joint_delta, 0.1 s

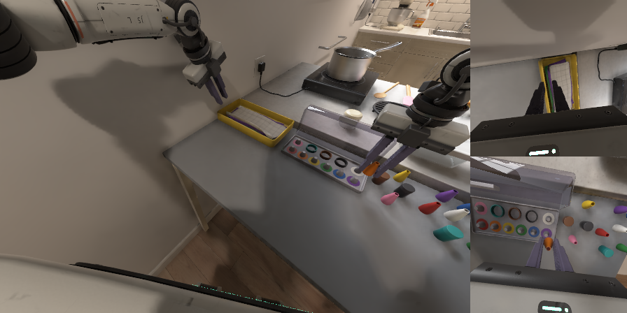R joints 112 55 -110 97 -78 88 -110, 473 -309 81, -1 0 -100, -50 -86 0, 25. L joints 114 25 -117 65 -67 60 -86, 678 158 141, 39 -19 -90, 77 -46 43, 20. Torso joints 338. Base. Head 10 48. Camera 148 14 425, 66 12 -74, 17 -98 0

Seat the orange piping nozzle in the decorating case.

R479429515453509489523497 L500500500500500500499500 B500500500
